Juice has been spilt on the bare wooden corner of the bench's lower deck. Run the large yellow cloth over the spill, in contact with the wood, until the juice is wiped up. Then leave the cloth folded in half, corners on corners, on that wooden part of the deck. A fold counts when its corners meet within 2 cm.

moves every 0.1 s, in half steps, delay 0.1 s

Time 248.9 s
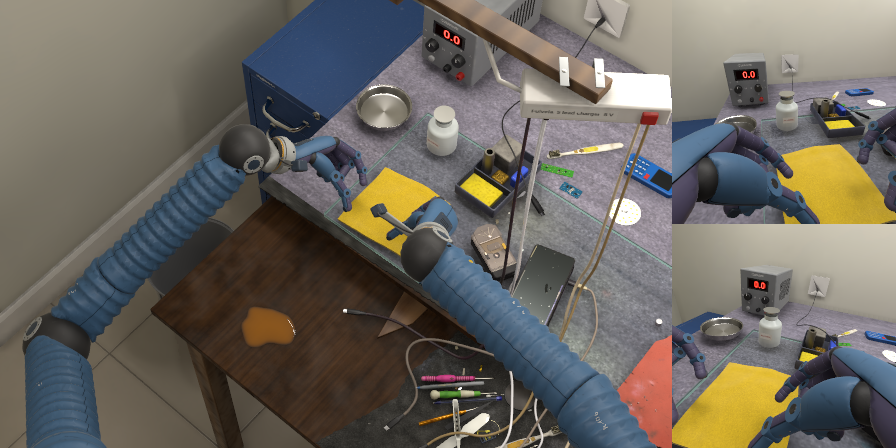C556 R525900516460583539570500571028t515510644i515571642m506535580r491532571e597848373 L502900533555576466448501415027t516489644i515429642m506465580r491469570e372919467

L505496503501504502500
hold
hold
R501496498
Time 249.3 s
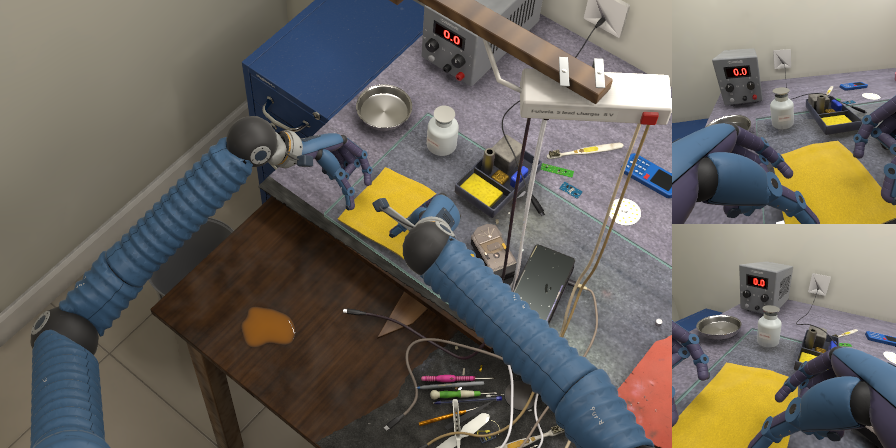C556 R525900517460583539570500571028t515510644i515571642m506535580r491532571e596847374 L502900534554577465446500416027t516489644i515429642m506465580r491469570e374918468

hold
hold
L501494496
L501492496
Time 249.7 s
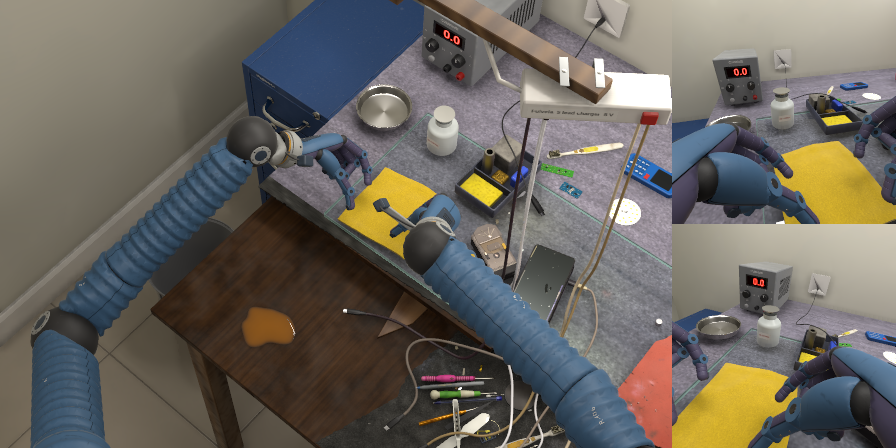C556 R526900517460583539570500571028t515510644i515571642m506535580r491532571e596847374 L503900534554577465446500416027t516489644i515429642m506465580r491469570e374918468

hold
hold
L499496498
hold
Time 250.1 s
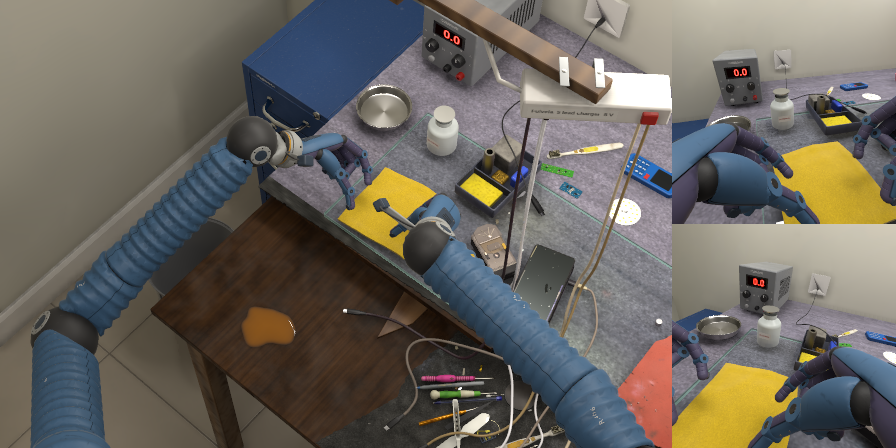C556 R525900517460583539570500571028t515510644i515571642m506535580r491532571e596847374 L503900534554577465446500416027t516489644i515429642m506465580r491469570e374918468

R503504497 L501504498
R508520498 L508520498
R510532497 L510532499
R510532497 L508534500
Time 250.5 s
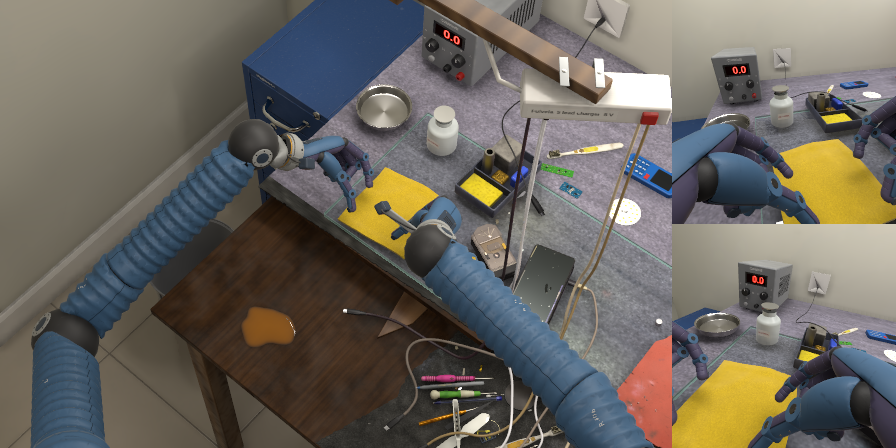C556 R527905517460583539570500571028t515510644i515571642m506535580r491532571e597850374 L504904534554577465446500416027t516489644i515429642m506465580r491469570e374920467

R506526498 L504530499
R503522497e493516506 L501524498
R499518496 L499516498
hold
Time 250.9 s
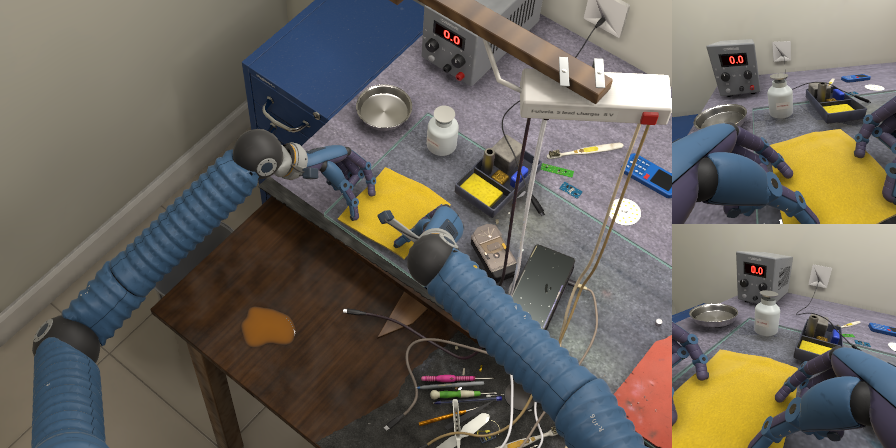C556 R528910517460583539570500571028t516510644i515571642m506535580r491532571e597853374 L504910534554577465446500416027t516489644i515429642m506465580r491469570e374922465

Rt499504500i500495499m501500500r500500499
Rt499510501i501489497m501500496r500500496 L501500498
Rt499516501i501485496 Lt498499500
Rt499512501i501491498m500500496r500500496 Lt497499500
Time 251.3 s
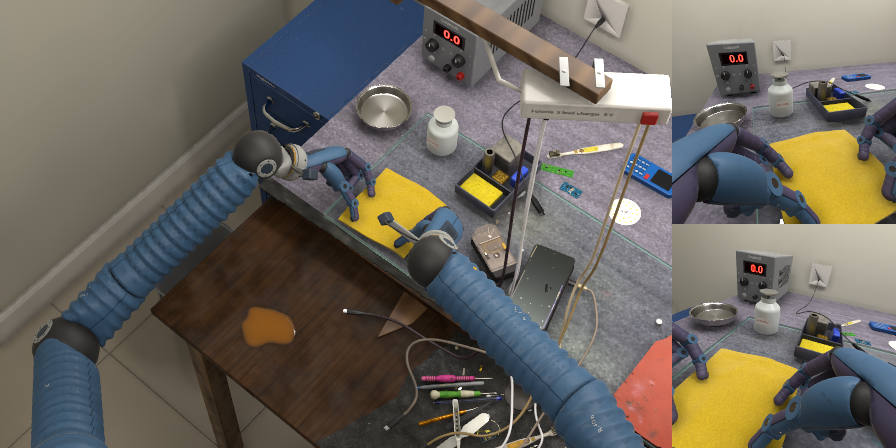C556 R527910517460583539570500571016t517517645i516560639m507536578r491532567e597853374 L504910534554577465446500416027t517489644i515429642m506465580r491469570e374922465

Rt498506500i500498500m500500496r500501496
Rt497490499i499514504m500499502r500500504
Rt496488498m500499502 Lt496499500i500500499
Rt495488498i499510502
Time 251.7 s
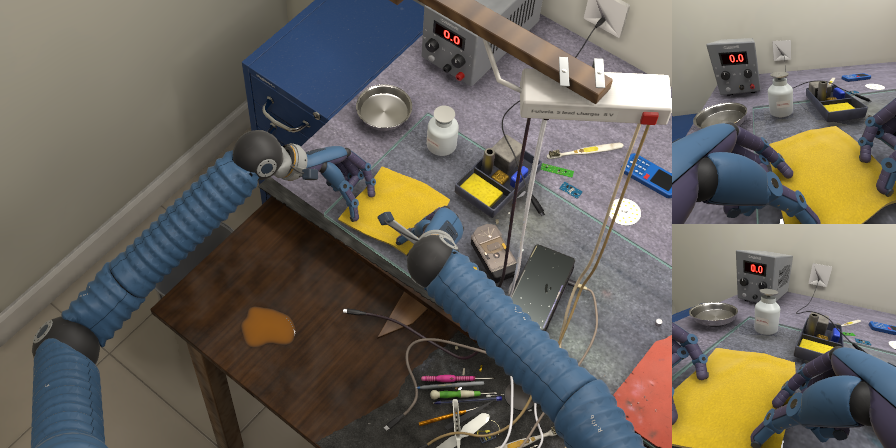C556 R527910517460583539570500571022t517514645i515567642m506536578r491532569e597853374 L504910534554576465446500416027t516489644i515429642m506465580r491469570e374922465

Rt495492498m500499502 Lt496498500
Ri499505500 Lt497499500i500499500
Lt498495501i500504500m501501499r500500499
Rt495495498 Lt499490501i501509498m501500496r500499497
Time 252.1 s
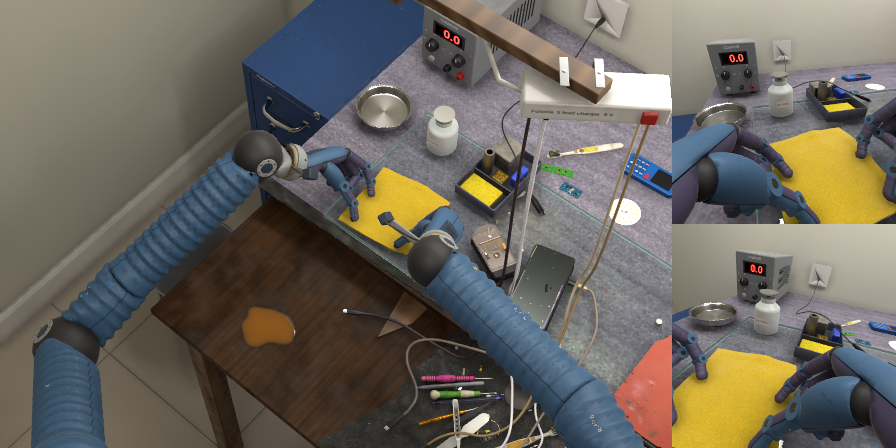C556 R527910517460583539570500571028t516510644i515571642m506535579r491532570e597853374 L504910534554576465446500416026t516489644i515430642m506465580r491469570e374922465

Rt495496499i500503501 Lt499484501i501513497r500500496
Lt498488501i500508499m500500496r500500496
Lt498493500i500503500m500500496r500499496
Ri500501500 Li499500501m500500496r500499496
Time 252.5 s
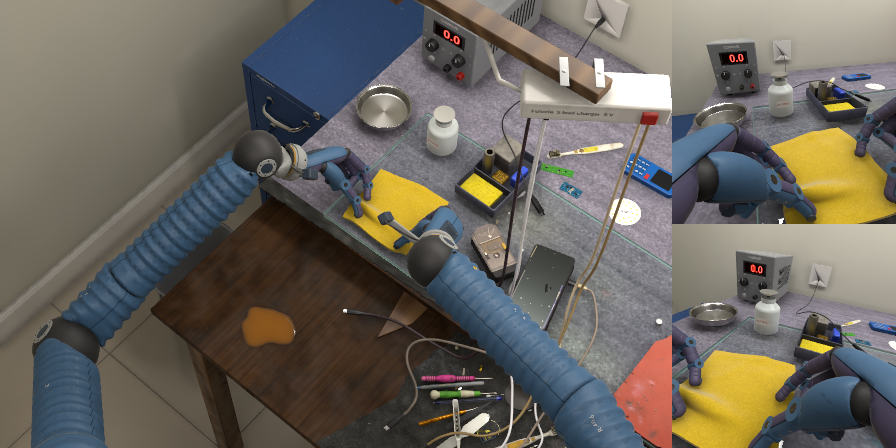C556 R527910517460583539570500571029t515509644i515572642m506535579r491532570e597853374 L504910534554576465446500416010t518478645i516441640m506464576r491468565e374922465

Rt495498499 Li500500501m500500496r500499497
Lt497491500i500506499m500500496r500499498
Rt495499499i500501500 Lt498483500i502514496m500500496r500498498
R501500498 Lt498482499i501514495m500500496r500499498
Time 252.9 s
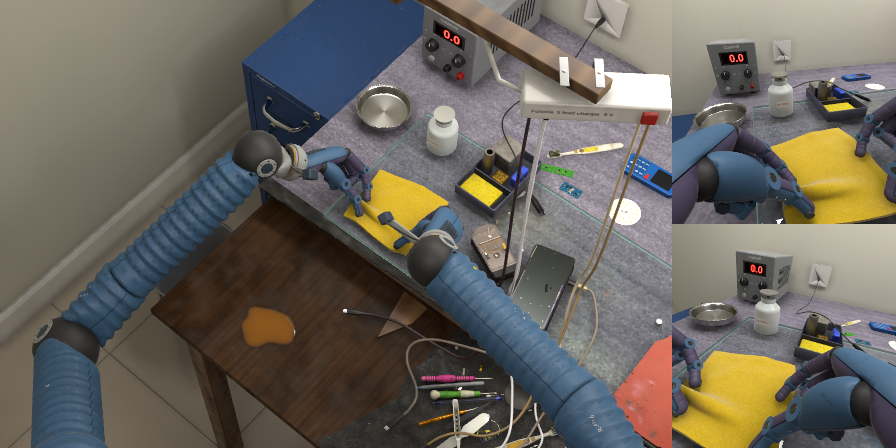C556 R527910517460583539570500571029t515510644i515572642m506535579r491532570e596853374 L504910534554576465446500416000t518470645i516448639m506463572r491466561e374922465

Rt495500499 Lt498485498i501510497m500500496r500499497
Ri500500501 Lt498486498i501510497r500499498
Lt498485498i501511497m501500497r500499498
Rt495500499 Lt498484498i501512496m501500497
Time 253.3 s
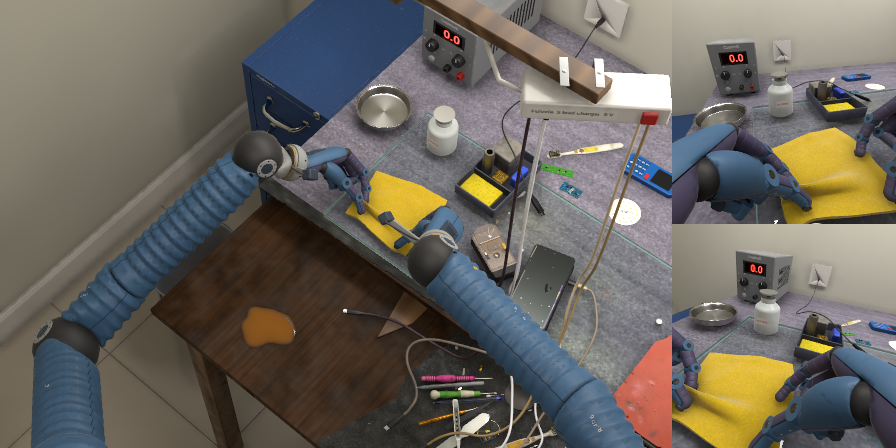C556 R527910517460583539570500571028t515510644i515571643m506535579r491532570e597853374 L504910534554576465446500416000t518469645i516449639m506462569r491465558e374922465

Lt498483498
Rt495500499 Li501513495
Ri500500499 Lt498482498m500501498
Rt495500499 Li502513495
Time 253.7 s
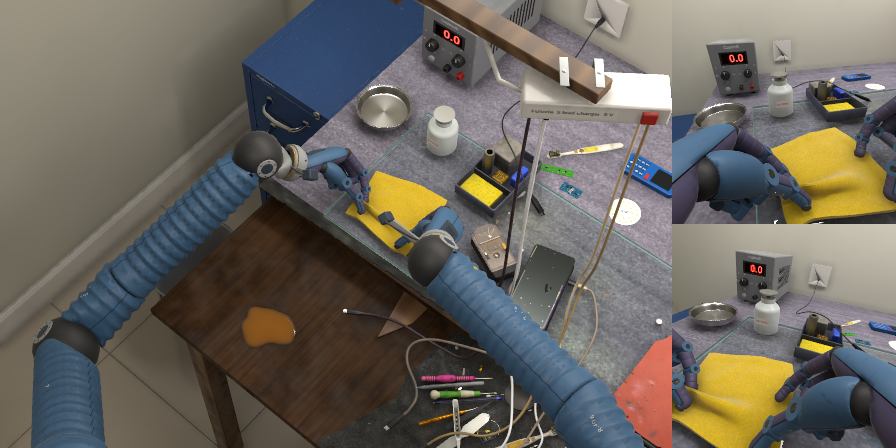C556 R527910517460583539570500571027t515511644i515571643m506535579r491532570e597853374 L504910534554576465446500416000t518468645i515450640m507462568r491465558e374922465

hold
Li502514495
Rt495501499
Li502514494
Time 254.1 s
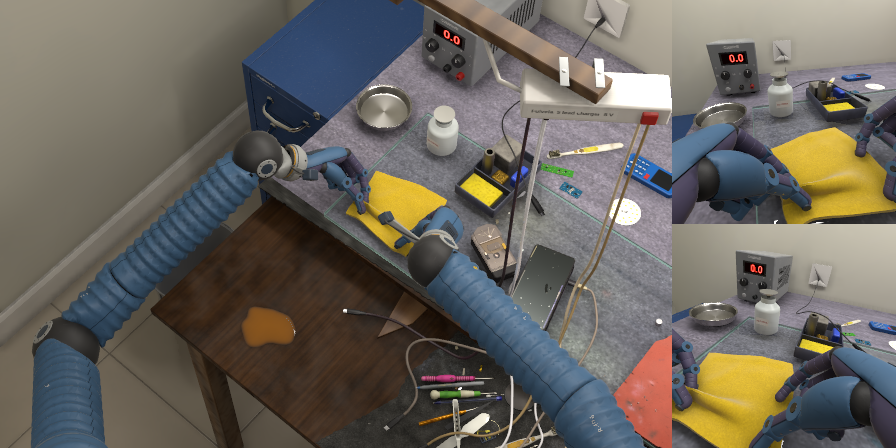C556 R527910517460583539570500571027t515511644i515571642m506535579r491532570e597853374 L504910534554576465446500416000t518468645i515450640m507463567r491465558e374922465

Lt498481498
hold
hold
hold
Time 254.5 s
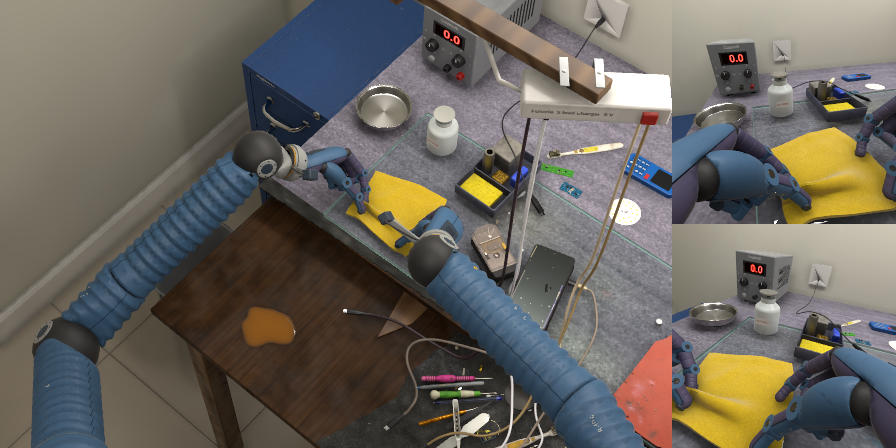C556 R527910517460583539570500571026t515512644i515571642m506535579r491532570e597853374 L504910534554576465446500416000t518468645i515450640m507463567r491465558e374922465

Ri499500501
hold
hold
Rt495499499
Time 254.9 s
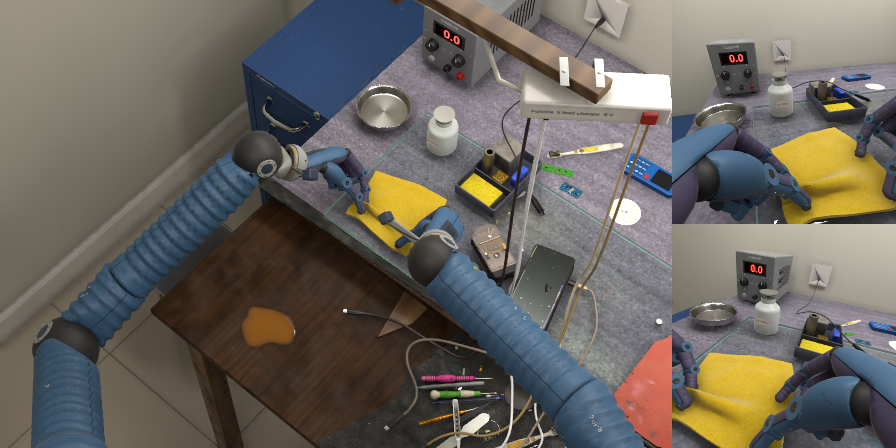C556 R527910517460583539570500571026t515512644i514571643m506535579r491532570e597853374 L504910534554577465446500416000t518468645i515450640m507463567r491465558e374922465

hold
hold
hold
hold
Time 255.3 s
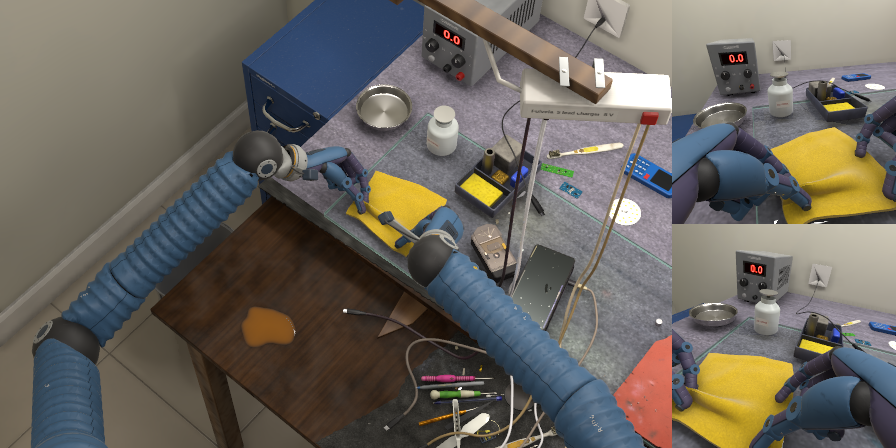C556 R527910517460583539570500571026t515512644i514571643m506535579r491532570e597853374 L504910534554576465446500416000t518468645i515450640m507463567r491465558e374922465

Ri500500499
Ri501500499
hold
hold
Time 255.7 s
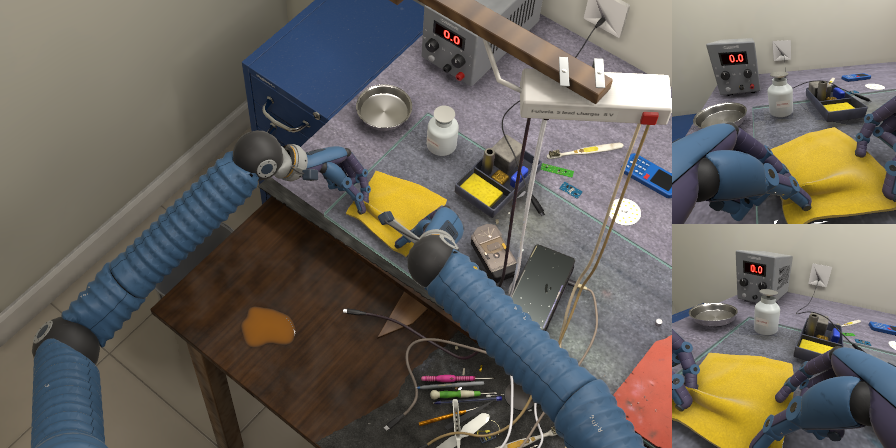C556 R527910517460583539570500571026t515512644i515571642m506535579r491532570e597853374 L504910534554576465446500416000t518468645i515450640m507463567r491465558e374922465

hold
hold
hold
hold
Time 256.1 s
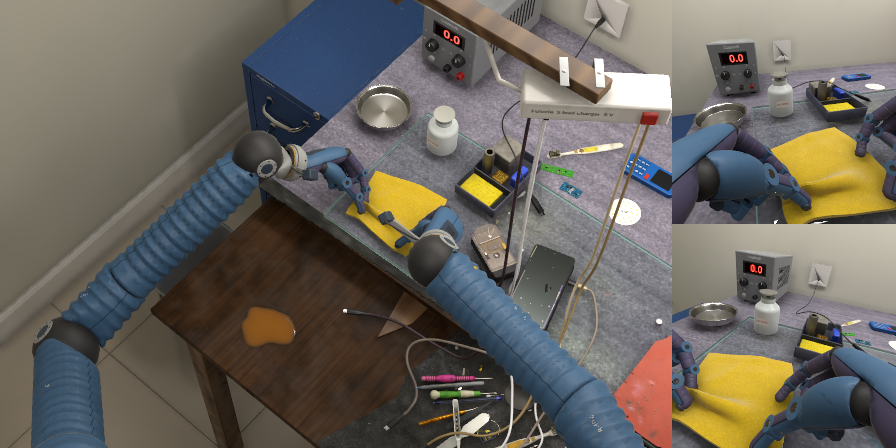C556 R527910517460583539570500571026t515512644i515571642m506535579r491532570e597853374 L504910534554576465446500416000t518468645i515450640m507463567r491465558e374922465

hold
hold
hold
hold
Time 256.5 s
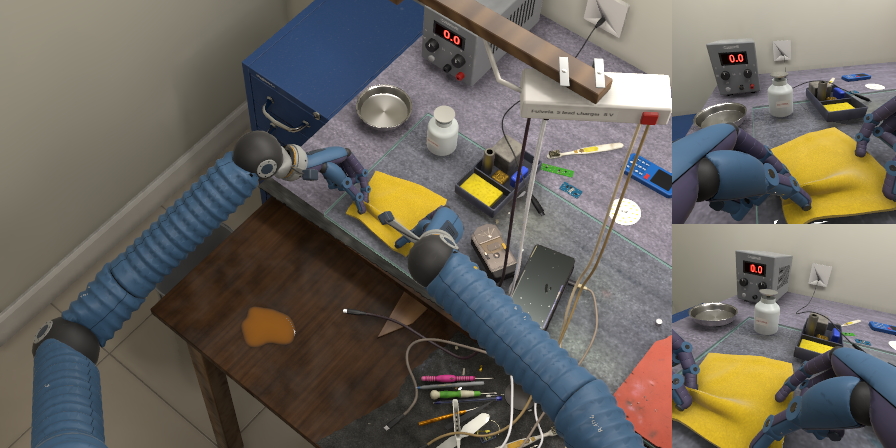C556 R527910517460583539570500571026t515512644i515571642m506535579r491532570e597853374 L504910534554577465446500416000t518468645i515450640m507463567r491465558e374922465

hold
Rt495499499
hold
hold
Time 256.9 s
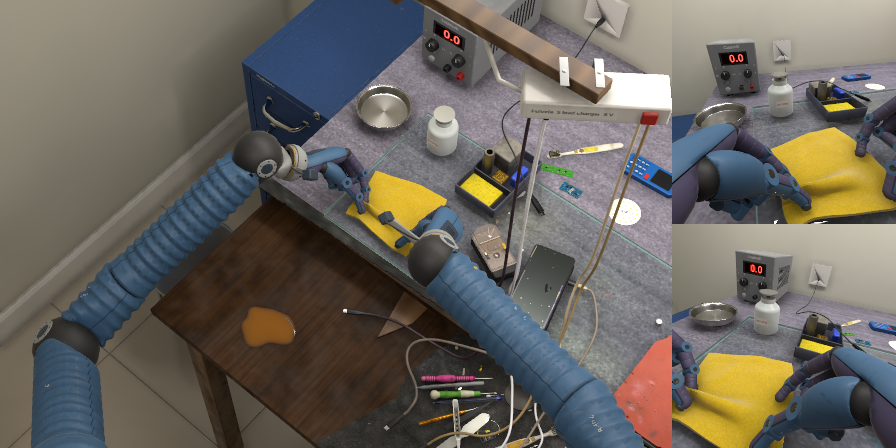C556 R527910517460583539570500571026t515512644i515571642m506535579r491532570e597853374 L504910534554577465446500416000t518468645i515450640m507463567r491465558e374922465

hold
hold
hold
hold
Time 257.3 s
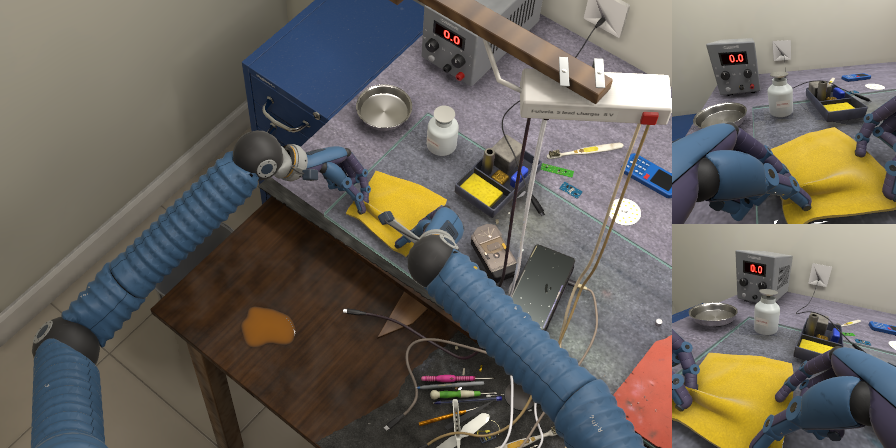C556 R528910517460583539570500571026t515512644i515571642m506535579r491532570e597853374 L504910534554577465446500416000t518468645i515450640m507463567r491465558e374922465

hold
hold
hold
hold
